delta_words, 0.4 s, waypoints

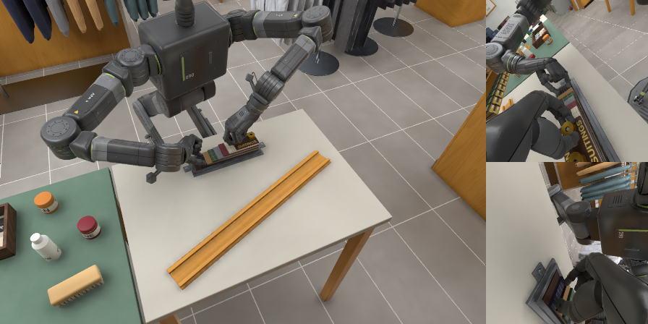R -147 839 729, 57 78 25, -40 0 92, 13, tips 14 27 124, 15 66 125, 6 43 73, -10 41 65, -21 40 59. L -20 802 782, 1 100 1, 91 -1 42, 16, tips 20 -32 123, 24 -61 125, 6 -65 123, -9 -40 60, -21 -40 54. Base. Camera 872, 0 76 65, 100 0 0

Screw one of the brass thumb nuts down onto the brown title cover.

R down 4 near 1 tipaway 0t501500500i500500500m500500500r500500499l500500500 L right 1 near 4 cw 49 tipleft 1 close 15t496475489i498514495m500506498r499500498l500499498 B500500500
